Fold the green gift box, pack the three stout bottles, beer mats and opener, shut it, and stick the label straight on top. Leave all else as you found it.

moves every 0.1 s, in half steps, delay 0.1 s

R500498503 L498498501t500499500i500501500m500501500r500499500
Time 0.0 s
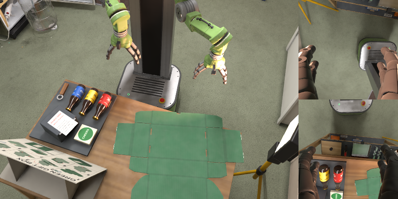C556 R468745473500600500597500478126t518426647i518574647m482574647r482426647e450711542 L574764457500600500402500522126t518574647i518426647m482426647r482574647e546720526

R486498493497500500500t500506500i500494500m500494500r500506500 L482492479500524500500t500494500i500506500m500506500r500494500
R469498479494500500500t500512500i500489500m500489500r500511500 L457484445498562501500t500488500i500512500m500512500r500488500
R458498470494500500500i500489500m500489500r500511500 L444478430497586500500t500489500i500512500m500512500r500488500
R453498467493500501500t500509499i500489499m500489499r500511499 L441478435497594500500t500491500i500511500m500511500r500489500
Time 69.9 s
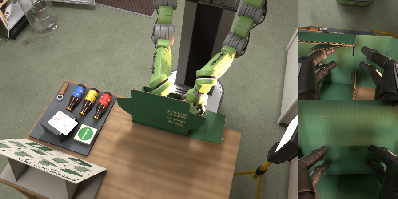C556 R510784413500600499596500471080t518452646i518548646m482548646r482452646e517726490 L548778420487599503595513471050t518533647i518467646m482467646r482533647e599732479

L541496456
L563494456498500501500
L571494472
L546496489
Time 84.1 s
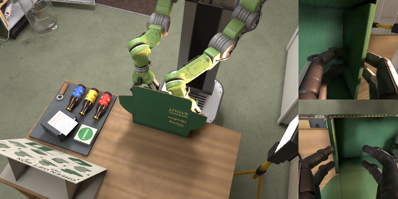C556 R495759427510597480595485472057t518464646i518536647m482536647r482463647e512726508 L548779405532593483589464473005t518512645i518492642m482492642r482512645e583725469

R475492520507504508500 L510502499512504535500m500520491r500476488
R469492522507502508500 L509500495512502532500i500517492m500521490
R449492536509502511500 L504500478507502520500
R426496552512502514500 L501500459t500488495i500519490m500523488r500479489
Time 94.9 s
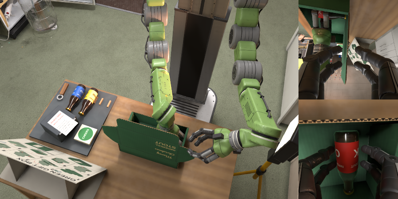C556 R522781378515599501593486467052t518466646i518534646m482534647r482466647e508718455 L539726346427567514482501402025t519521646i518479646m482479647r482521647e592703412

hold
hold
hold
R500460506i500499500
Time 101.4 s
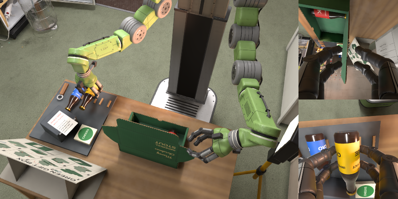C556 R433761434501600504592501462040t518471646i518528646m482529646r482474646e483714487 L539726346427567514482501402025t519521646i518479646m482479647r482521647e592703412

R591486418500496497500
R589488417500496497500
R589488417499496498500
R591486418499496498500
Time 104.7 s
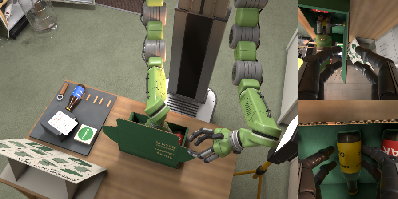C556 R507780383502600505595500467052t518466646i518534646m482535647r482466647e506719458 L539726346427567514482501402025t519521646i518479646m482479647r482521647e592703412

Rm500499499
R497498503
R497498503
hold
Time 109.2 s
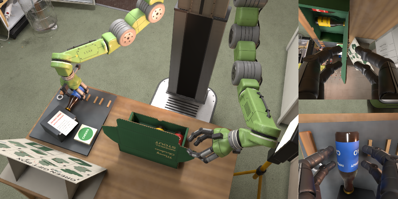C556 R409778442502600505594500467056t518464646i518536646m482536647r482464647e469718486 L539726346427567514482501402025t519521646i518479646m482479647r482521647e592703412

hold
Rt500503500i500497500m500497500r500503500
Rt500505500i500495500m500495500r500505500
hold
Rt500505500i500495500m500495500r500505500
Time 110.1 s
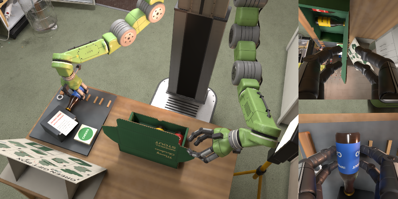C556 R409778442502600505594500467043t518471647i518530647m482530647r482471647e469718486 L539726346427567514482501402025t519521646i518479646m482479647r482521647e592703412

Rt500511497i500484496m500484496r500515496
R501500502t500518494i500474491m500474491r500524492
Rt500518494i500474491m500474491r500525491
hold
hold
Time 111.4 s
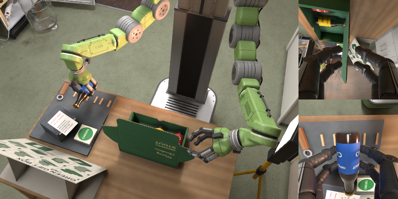C556 R427759432501600505594501467040t519472646i518528646m482528646r482473646e477713485 L539725346427567514482501402025t519521646i518479646m482479647r482521647e592703412

R602490425
R600488426
R600488426
R600488426
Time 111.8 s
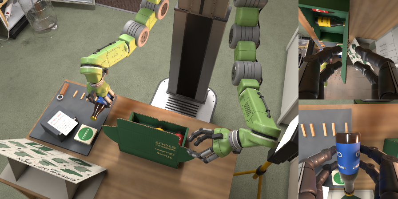C556 R448758416501600505594501467040t519472646i518528646m482528646r482473646e484713479 L539726346427567514482501402025t519521646i518479646m482479647r482521647e592703412

R600490426499498498500e529490457 Le500500497
R600490426e529488454
R604494433e533494458
R606502442 Le499492498
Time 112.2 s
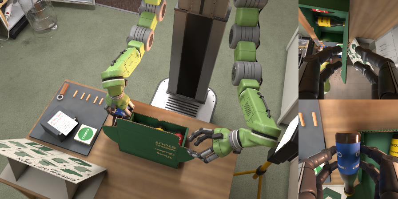C556 R470757400501600506595501467040t519472646i518528646m482528646r482473646e491711470 L539726346427567514482501402025t519521646i518479646m482479647r482521647e592704412

R603512450
R591524458
R564550473
R534570487
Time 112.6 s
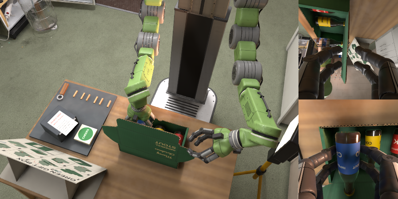C556 R491761389501600506595501467040t519472646i518528646m482528646r482473646e498712462 L539726346427567514482501402025t519521646i518479646m482479647r482521647e592703412

R512576495
R500568500
R497552503
R497534503t500513496i500481494m500481494r500518494
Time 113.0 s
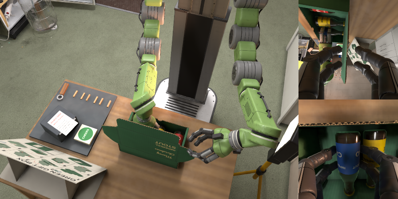C556 R494778388502600506595500467040t519472646i518528646m482528646r482473646e500719461 L539726346427567514482501402025t519521646i518479646m482479647r482521647e592703412

R498516504t500504499i500493499m500493499r500506499
Rt500499500i500501500m500501500r500499500
Rt500499500r500499500
Rt500499500i500502500m500502500r500499500
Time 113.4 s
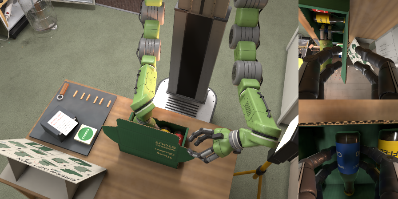C556 R494781388502600505595500467044t519470646i518530647m482530647r482470646e500721462 L539726346427567514482501402025t519521646i518479646m482479647r482521647e592703412

Rt500498500i500502500m500502500r500498500
Rt500496500i500504500m500504500r500496500
hold
hold
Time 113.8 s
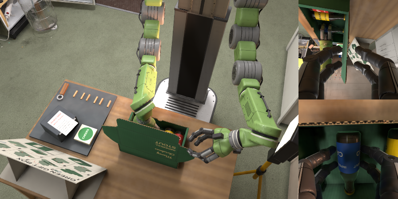C556 R494780388502600505595500467049t519468646i518533647m482533647r482468646e500721462 L539726346427567514482501402025t519521646i518479646m482479647r482521647e592703412

Ri500501500
Rr500499500
hold
Rt500499500r500499500
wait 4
R498498504
hold
hold
hold
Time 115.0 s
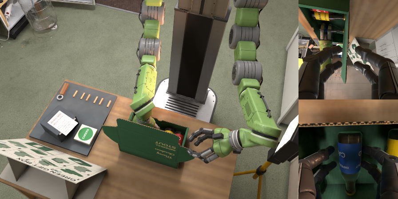C556 R494781388502600505595500467053t519466646i518534647m482534647r482466646e500721462 L539726346427567514482501402025t519521646i518479646m482479647r482521647e592703412

R498460504
R498422507t500502500i500497500m500497500r500503500
R489406518t500505500i500495500m500495500r500505500
R474414531500500500500m500495500
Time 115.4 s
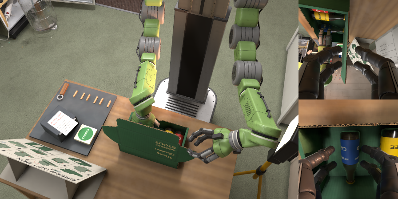C556 R493770389502600504595500468051t519466646i518533647m482533647r482467646e500719463 L539726346427567514482501402025t519521646i518479646m482479647r482521647e592703412

R442440543497498503500t500504500i500495500m500495500r500505500
R413466552494498502500t500504500i500495500m500495500r500505500
R393486556494496502500i500495499m500495499r500504499
R387492556491496502500t500509498i500488497m500487497r500512497
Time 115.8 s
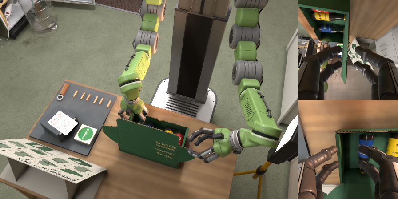C556 R476759399500600500595500469038t519473646i518527647m482527647r482473646e494717472 L539726346427567514482501402025t519521646i518479646m482479647r482521647e592703412

R388498557491496502500t500501500i500498500m500498500r500501500
R392500562493496504500t500506499i500491498m500491498r500509498
R397504568494498505500t500497502i500505502m500506502r500495502
R399506572495498504500t500498501m500505501e476502539 Le499500498
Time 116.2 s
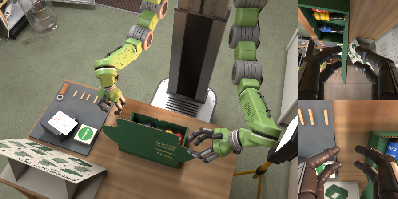C556 R452759412499600493596499472026t519477646i518520645m482520645r482480645e488720481 L539726346427567514482501402025t519521646i518479646m482479647r482521647e592703412

R400508574497498503500
R401508575497498503500
R403512574497498503500
R403510574495498504500
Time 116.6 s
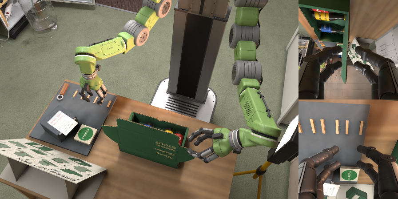C556 R431761427498599490596499474035t519474647i518526647m482526647r482474647e482720488 L539726346427567514482501402025t519521646i518479646m482479647r482521647e592703412

R403508574495498504500
R403508574494498502500
R401508573494498502500
R403508574
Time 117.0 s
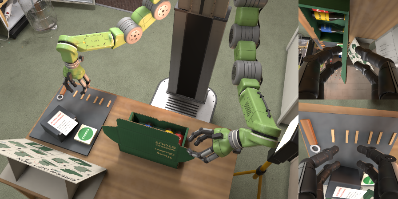C556 R409764443498599485597499475035t519474647i518526647m482526647r482474647e473720493 L539726346427567514482501402025t519521646i518479646m482479647r482521647e592703412

R403508574495498504500
R409506569
R445502543
R482498516500500503500
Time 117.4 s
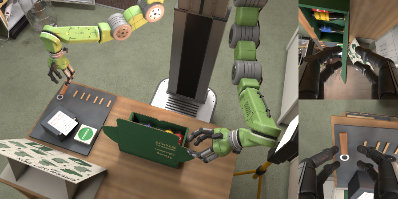C556 R391765456497599483597499476035t519474647i518526647m482526647r482474647e463717496 L539726346427567514482501402025t519521646i518479646m482479647r482521647e592703412

hold
hold
hold
hold
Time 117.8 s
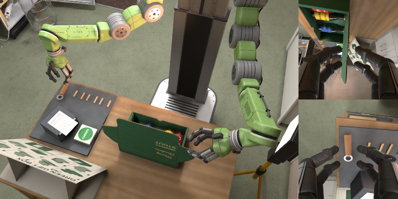C556 R391765456496598483597500477035t519474647i518526647m482526647r482474647e463718496 L539726346427567514482501402025t519521646i518479646m482479647r482521647e592703412

R503500500
R504498499
hold
hold
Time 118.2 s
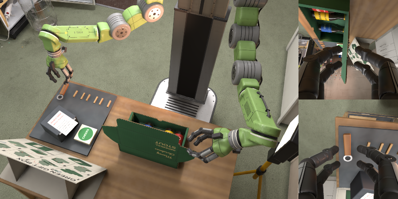C556 R391765456496598483597500477035t519474647i518526647m482526647r482474647e464718496 L539726346427567514482501402025t519521646i518479646m482479647r482521647e592703412

hold
R499526496
R496552493
R498558491
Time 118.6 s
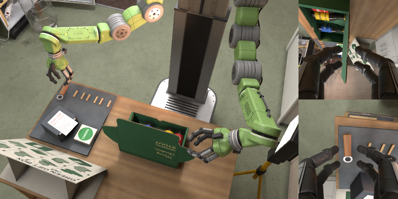C556 R391771455496599483597500477035t519474647i518526647m482526647r482474647e463719495 L539726346427567514482501402025t519521646i518479646m482479647r482521647e592703412

R498550491
R500540497
R501526502
R501512502
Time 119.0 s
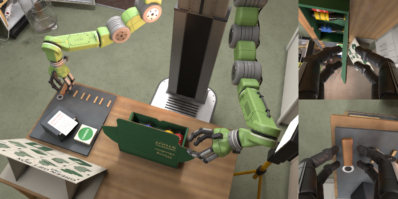C556 R390780453497599483597499477035t519474647i518526647m482526647r482474647e463721495 L539726346427567514482501402025t519521646i518479646m482479647r482521647e592703412

hold
hold
Rt500503500i500497500m500497500r500503500
Rt500505500i500494500m500495500r500505500
Rt500505500m500495500r500505500
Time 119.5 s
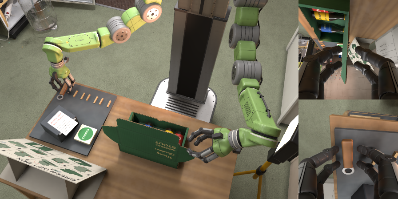C556 R390781453496598483597500476033t519475647i518525647m482525647r482475647e463722495 L539726346427567514482501402025t519521646i518479646m482479647r482521647e592703412

Rt500505500i500494500m500495500r500505500
Rt500505500i500494500m500495500r500505500
Rt500505500i500494500m500495500r500505500
Rt500505500i500494500m500495500r500505500
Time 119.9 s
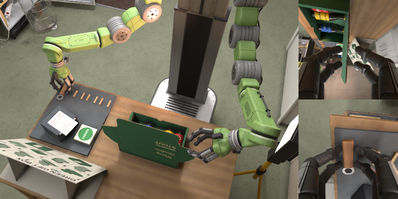C556 R390781453496598483597500476020t519482647i518518647m482519647r482481647e463722495 L539726346427567514482501402025t519521646i518479646m482479647r482521647e592703412

Rt500500499i500499500m500495500r500506500
Rt500502499i500496498m500498499r500502499
Rt500509496i500486494m500489495r500512495
Rt500516494i500477490m500480491r500521490
Rt500520492i500472487m500474488r500527487
Ri500472487m500477490r500524489
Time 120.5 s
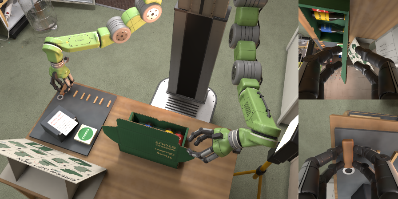C556 R390780453496598483597500476017t519483646i518516647m482514645r482485646e463722495 L539726346427567514482501402025t519521646i518479646m482479647r482521647e592703412

Rt500519492m500479491r500520491
Rt500519491i500472486
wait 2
R504480505
R508454503
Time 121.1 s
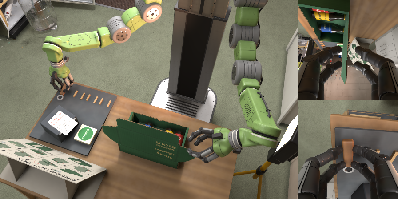C556 R390780453496598483597500477016t519484646i518516647m482513645r482487645e463722495 L539726346427567514482501402025t519521646i518479646m482479647r482521647e592703412

R522424492500502503500
R544414480501502504500
R568428462503502503500
R586454444503502503500
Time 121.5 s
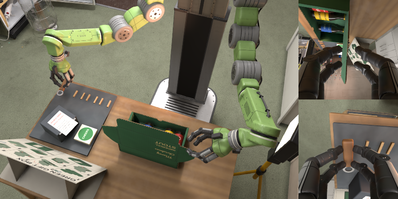C556 R396765451493598483597503475016t519484646i518516647m482513646r482487645e469720495 L539725346427567514482501402025t519521646i518479646m482479647r482521647e592703412

R595476433
R600486429501502502500
R600490429500502503500
R600490429500502503500
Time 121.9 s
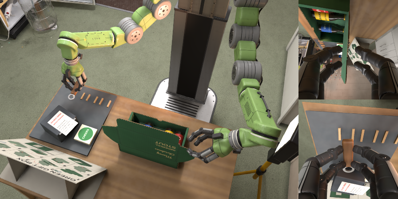C556 R414760438491598485596505474016t519484646i518516647m482513646r482487645e478722493 L539726346427567514482501402025t519521646i518479646m482479647r482521647e592703412

R601490430501502502500
R601490430501502502500
R601494430501502504500
R600496432501504504500
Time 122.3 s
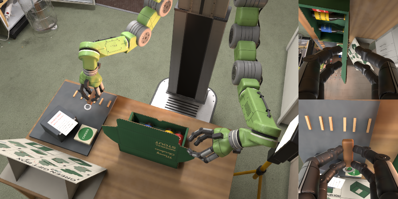C556 R438758421487598486596509472016t519484646i518516647m482513646r482487645e489724488 L539726346427567514482501402025t519521646i518479646m482479647r482521647e592703412

R601496433501504504500
R601496433501504507500
R601498433501502507500
R599498435500502506500
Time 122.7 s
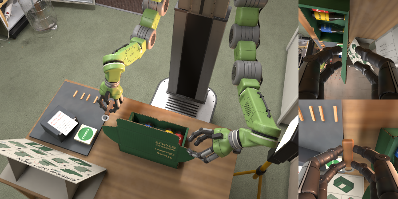C556 R458758408482598488594514469016t519484646i518516647m482513646r482487645e494724484 L539726346427567514482501402025t519521646i518479646m482479647r482521647e592703412

R602504438501504507500
R600514445502506509500
R572538464501504507500
R539560484
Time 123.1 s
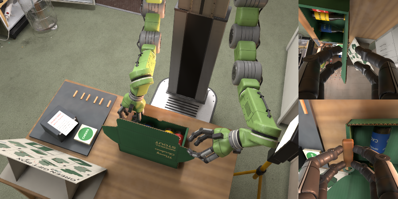C556 R482760393474596491592521466016t519484646i518516647m482513646r482487645e503723473 L539726346427567514482501402025t519521646i518479646m482479647r482521647e592703412

R513566497498500501500
R504558502
R513534497498498494500
R526508493496498490500
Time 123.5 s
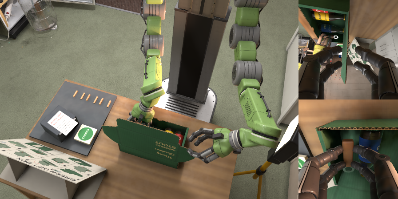C556 R486773392473596491591522466016t519484646i518516647m482513646r482487645e504727473 L539726346427567514482501402025t519521646i518479646m482479647r482521647e592703412

R530498492495498488500
R529500493495498488500
R516500497
hold
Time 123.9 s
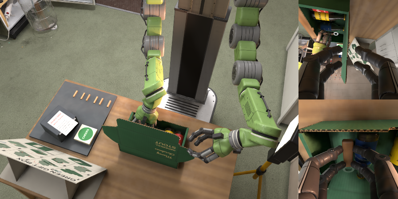C556 R492773389481597488593514467016t519484646i518516647m482512646r482487645e505727473 L539726346427567514482501402025t519521646i518479646m482479647r482521647e592703412

hold
hold
hold
hold
